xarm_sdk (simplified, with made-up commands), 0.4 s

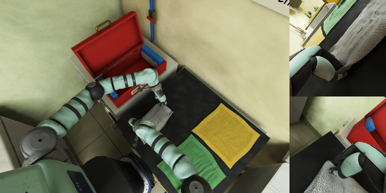R 377 145 872, 0 -2 -100, -2 100 -2, 2, tips 12 26 105, 20 41 105, 3 42 107. L 583 150 872, 0 -2 -100, -2 100 -2, 3, tips 14 -27 104, 16 -42 105, 4 -42 104. Base. Camera 322 -85 1693, 24 37 -90, 75 -66 -7
right.set_servo_cartesian([377.2, 145.5, 871.8, -178.8, 0.0, -179.0])
right.set_gripper_position(25)
right.move_thumb(12.4, 26.4, 104.7)
right.move_index(20.3, 41.0, 105.2)
right.move_middle(2.6, 41.7, 106.5)
left.set_servo_cartesian([582.6, 149.9, 871.8, -178.6, -0.3, -179.0])
left.set_gripper_position(31)
left.move_thumb(14.5, -26.6, 103.9)
left.move_index(16.4, -42.2, 105.0)
left.move_middle(4.0, -42.2, 103.8)
base.move(0.0, 0.0, 0.0)

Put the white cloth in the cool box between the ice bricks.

right.set_servo_cartesian([382.0, 148.5, 894.6, -180.2, -0.4, -179.5])
right.set_gripper_position(0)
right.move_thumb(14.4, 44.3, 99.8)
right.move_index(16.3, 30.9, 100.2)
right.move_middle(3.6, 33.7, 103.0)
left.set_servo_cartesian([587.8, 152.6, 892.9, -180.3, 0.8, -178.9])
left.set_gripper_position(5)
left.move_thumb(13.8, -39.1, 100.0)
left.move_index(16.5, -33.1, 101.0)
left.move_middle(4.0, -39.2, 102.8)
base.move(0.1, 0.0, 0.0)
